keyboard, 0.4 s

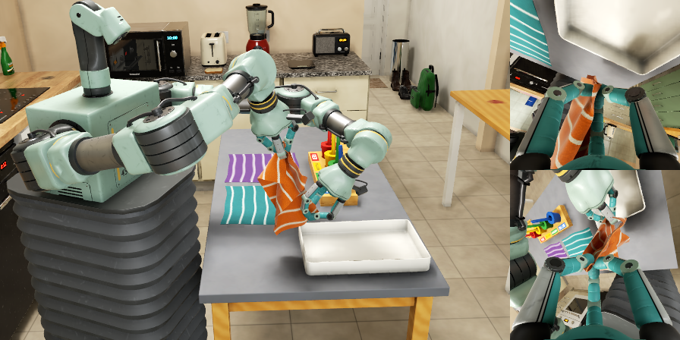R 51 442 1095, 27 88 40, -76 45 -47, 0, tips 0 -10 144, 2 4 141, -8 2 143. L 113 617 1112, -60 80 7, 63 52 -58, 0, tips 0 9 143, 8 -3 141, -6 2 140. Base. Camera 739, -1 41 91, 100 3 0

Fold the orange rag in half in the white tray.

R> z26 L> f1 w2 z21 index -1 0 -1
